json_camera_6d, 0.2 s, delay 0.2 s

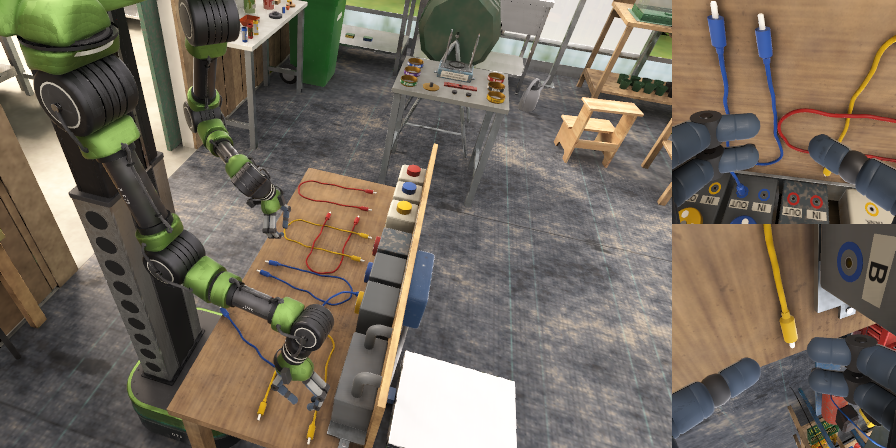R -75 422 1022, 18 92 36, 92 -2 -39, 30, tips 0 -24 130, 12 23 131, -12 23 131. L -169 28 1381, 22 85 48, 35 -53 77, 31, tips 0 25 129, 12 -23 130, -12 -23 130. Base. Camera 1895, 8 -74 -67
{"right": {"position": [-0.075, 0.422, 1.022], "rotation": [0.353, -0.399, 0.846, 0.919, -0.021, -0.393], "gripper": 0.030, "thumb": [0.000, -0.024, 0.130], "index": [0.012, 0.023, 0.131], "middle": [-0.012, 0.023, 0.131]}, "left": {"position": [-0.169, 0.028, 1.381], "rotation": [-0.911, 0.003, 0.412, 0.347, -0.532, 0.772], "gripper": 0.031, "thumb": [0.000, 0.025, 0.129], "index": [0.012, -0.023, 0.130], "middle": [-0.012, -0.023, 0.130]}, "base": [0.000, 0.000, 0.000]}

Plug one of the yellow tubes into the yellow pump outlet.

{"right": {"position": [-0.066, 0.463, 1.027], "rotation": [0.378, -0.389, 0.840, 0.910, -0.013, -0.415], "gripper": 0.017, "thumb": [0.000, -0.017, 0.127], "index": [0.012, 0.019, 0.130], "middle": [-0.012, 0.019, 0.130]}, "left": {"position": [-0.169, 0.028, 1.381], "rotation": [-0.911, 0.003, 0.412, 0.347, -0.533, 0.772], "gripper": 0.031, "thumb": [0.000, 0.024, 0.129], "index": [0.012, -0.023, 0.130], "middle": [-0.012, -0.023, 0.130]}, "base": [0.000, 0.000, 0.000]}
